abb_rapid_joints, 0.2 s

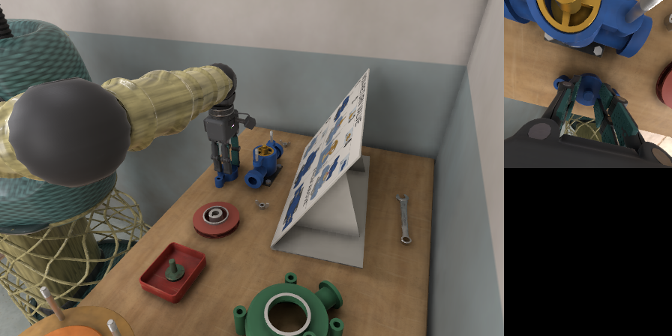R joints 111 23 74 122 103 74 -74, 538 71 46, 0 0 -100, -21 -98 0, 34. Torso joints 467. Camera 798 -665 569, -20 79 -58, 97 22 -4
MoveAbsJ [110.7,23.4,74.3,121.6,102.9,74.1,-73.9], vmax, fine, tool0;
g_MoveTo 34.3;
Set_torso [466.8];

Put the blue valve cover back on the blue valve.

MoveAbsJ [110.7,23.5,74.3,121.7,102.9,74.0,-73.9], vmax, fine, tool0;
g_MoveTo 0.3;
